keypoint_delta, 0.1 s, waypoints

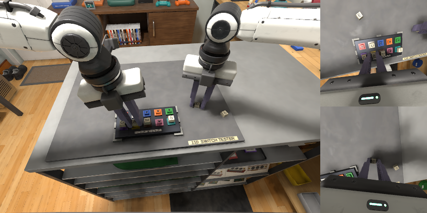R 129 385 317, 0 100 0, 96 0 -28, 26. L -75 359 226, 17 98 3, 98 -18 11, 17. Base. Head 0 52. Camera 412, 0 79 62, 100 0 0

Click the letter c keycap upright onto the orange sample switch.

R500500501525500491475500507 L501499501481503498515497502 B500500500 E497499
